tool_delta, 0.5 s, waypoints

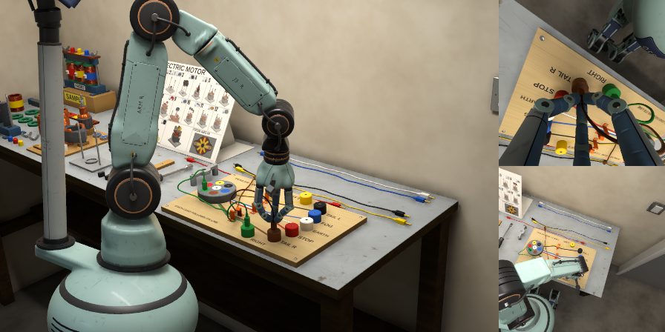R 26 704 1387, -7 100 6, -77 -9 64, 5, tips 0 -11 147, 10 5 147, -8 4 148. Base. Camera 782, -2 38 92, 100 5 0

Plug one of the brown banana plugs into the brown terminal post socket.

R500500504499501501495t500505496i493496495m506497495 B500500500
